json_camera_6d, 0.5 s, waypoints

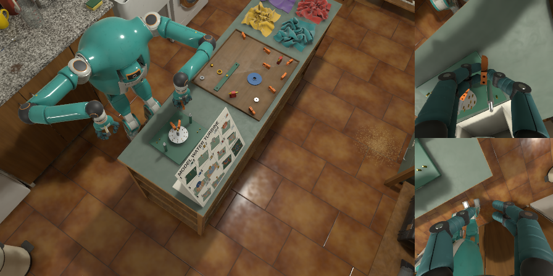R -481 -23 1481, -2 43 90, -85 47 -24, 30, tips 0 -24 146, 12 23 147, -12 23 147. L -137 -187 1642, -4 39 92, 94 -30 16, 7, tips 0 13 145, 12 -11 146, -12 -11 146. Base. Camera 1520, 2 -42 -91
{"right": {"position": [-0.481, -0.023, 1.481], "rotation": [0.529, 0.771, -0.353, -0.848, 0.473, -0.238], "gripper": 0.030, "thumb": [0.000, -0.024, 0.146], "index": [0.012, 0.023, 0.147], "middle": [-0.012, 0.023, 0.147]}, "left": {"position": [-0.137, -0.187, 1.642], "rotation": [-0.337, -0.873, 0.354, 0.941, -0.296, 0.164], "gripper": 0.007, "thumb": [0.000, 0.013, 0.145], "index": [0.012, -0.011, 0.146], "middle": [-0.012, -0.011, 0.146]}, "base": [0.000, 0.000, 0.000]}

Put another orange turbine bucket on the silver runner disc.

{"right": {"position": [-0.481, -0.023, 1.481], "rotation": [0.529, 0.771, -0.354, -0.848, 0.474, -0.237], "gripper": 0.030, "thumb": [0.000, -0.024, 0.146], "index": [0.012, 0.023, 0.147], "middle": [-0.012, 0.023, 0.147]}, "left": {"position": [-0.193, -0.102, 1.595], "rotation": [-0.817, -0.545, 0.187, 0.574, -0.739, 0.352], "gripper": 0.000, "thumb": [0.000, -0.003, 0.138], "index": [0.012, 0.001, 0.142], "middle": [-0.012, 0.001, 0.142]}, "base": [0.000, 0.000, 0.000]}
